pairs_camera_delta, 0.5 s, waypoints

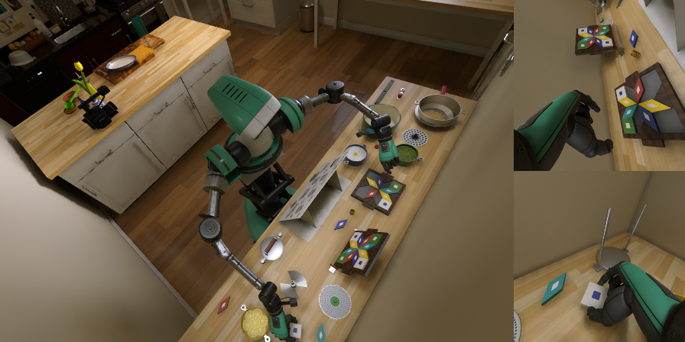R 152 649 1020, 60 50 62, -18 84 -51, 28, tips 15 16 124, 15 75 125, 6 44 66, -10 40 59, -21 40 54. L 630 -26 1192, 60 53 60, 25 -84 49, 39, tips 15 -10 124, 15 -84 125, 6 -43 74, -10 -41 66, -22 -39 59. Base. Camera 1260, -19 -54 -82

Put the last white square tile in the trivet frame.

R: position x=+3 y=-71 z=-73 rotation rx=+0.0 ry=+4.8 rz=+8.6 grip=-14 thumb thumb_x=+1 thumb_y=+15 thumb_z=-2 index index_x=+2 index_y=-15 index_z=-3 middle middle_x=+0 middle_y=+1 middle_z=-3 ring ring_x=-1 ring_y=+2 ring_z=-2 little little_x=+0 little_y=+1 little_z=-2 | L: position x=+0 y=+1 z=+0 rotation rx=-0.1 ry=-0.2 rz=-0.4 thumb thumb_x=+0 thumb_y=+0 thumb_z=+0 index index_x=+0 index_y=+0 index_z=+0 middle middle_x=+0 middle_y=+0 middle_z=-1 ring ring_x=+0 ring_y=+0 ring_z=+0 little little_x=+0 little_y=-1 little_z=-1 | base forward=+0 left=-1 turn_left=+0.0
